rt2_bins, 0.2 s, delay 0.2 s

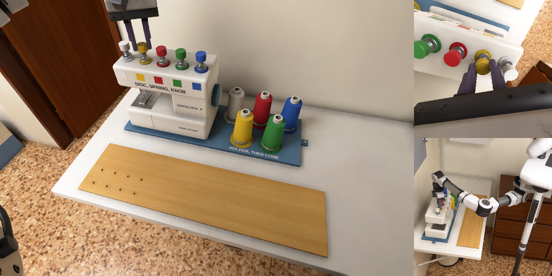R 734 276 283, 0 0 -100, -74 68 0, 25. Base. Camera 342 -194 588, 54 37 -76, 55 -83 -1

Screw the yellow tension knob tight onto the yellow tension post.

0 128 128 128 128 128 120 162 128 128 128
